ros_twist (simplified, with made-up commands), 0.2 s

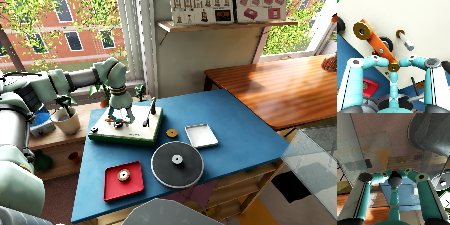R 398 -333 302, 0 0 -100, 0 100 0, 15, tips 0 -13 144, 14 10 144, -13 10 145. L 497 428 79, 0 0 -100, 98 20 0, 27, tips 0 22 132, 18 -11 133, -19 -10 133. Base. Head 24 38. Camera 105 35 532, 72 32 -62, 41 -91 0

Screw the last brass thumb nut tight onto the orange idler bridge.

right_twist: {linear: {x: 0.000, y: 0.000, z: 0.000}, angular: {x: 0.00, y: 0.00, z: 0.00}}
right_gripper: {position: 0.041}
right_thumb: {thumb_x: 0.000, thumb_y: 0.000, thumb_z: 0.000}
right_index: {index_x: 0.000, index_y: 0.000, index_z: 0.000}
right_middle: {middle_x: 0.000, middle_y: 0.000, middle_z: 0.000}
left_twist: {linear: {x: 0.004, y: 0.000, z: 0.001}, angular: {x: -0.01, y: 0.00, z: 1.00}}
left_gripper: {position: 0.020}
left_thumb: {thumb_x: 0.000, thumb_y: -0.026, thumb_z: 0.005}
left_index: {index_x: -0.029, index_y: 0.019, index_z: 0.000}
left_middle: {middle_x: 0.018, middle_y: 0.008, middle_z: 0.002}
cmd_vel: {linear: {x: 0.000, y: 0.000}, angular: {z: 0.00}}
head: {pan: 0.00, tilt: 0.00}
